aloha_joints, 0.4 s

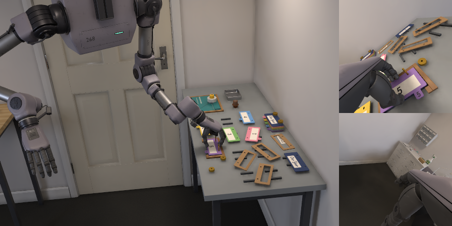R joints -49 58 135 5 -47 54, 304 -370 1028, 0 0 -100, 100 0 0, 96, tips 15 -12 123, 26 105 124, 5 106 125, -16 106 122, -40 102 103. L joints -20 -1 91 -40 -58 79, 305 349 825, 0 -1 -100, -47 -88 1, 41, tips 14 -18 125, 23 -72 126, 5 -75 125, -12 -42 56, -28 -40 51. Torso joints 707. Base. Camera 1443 -520 1709, -78 44 -45, 53 84 -8
[-0.356, -0.019, 1.585, -0.691, -1.005, 1.383, 0.43, 0.014, -0.018, 0.125, 0.023, -0.072, 0.126, 0.005, -0.075, 0.125, -0.012, -0.042, 0.056, -0.028, -0.040, 0.051, -0.851, 1.007, 2.350, 0.085, -0.821, 0.947, 1.00, 0.015, -0.012, 0.123, 0.026, 0.105, 0.124, 0.005, 0.106, 0.125, -0.016, 0.106, 0.122, -0.040, 0.102, 0.103, 0.707, 0.000, 0.000, 0.000]

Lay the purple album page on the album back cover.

[-0.357, -0.018, 1.576, -0.703, -0.989, 1.390, 0.48, 0.015, -0.015, 0.125, 0.024, -0.079, 0.126, 0.005, -0.079, 0.125, -0.012, -0.040, 0.066, -0.027, -0.038, 0.059, -0.847, 1.002, 2.351, 0.089, -0.823, 0.940, 1.00, 0.015, -0.012, 0.123, 0.026, 0.105, 0.124, 0.005, 0.106, 0.125, -0.016, 0.106, 0.122, -0.040, 0.102, 0.103, 0.707, 0.000, 0.000, 0.000]
